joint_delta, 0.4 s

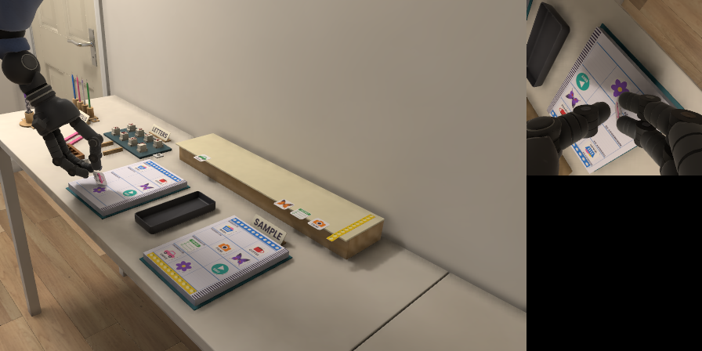R joints 107 -6 -129 117 -75 -13 70, 618 20 22, 39 -32 -87, -67 55 -50, 7, tips 0 -16 176, 15 14 178, -15 14 178. Torso joints 788. Camera 380 -1062 530, 51 74 -44, 84 -55 5

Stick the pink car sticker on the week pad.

R484478498494504501518500t500500500i500500500m500500500
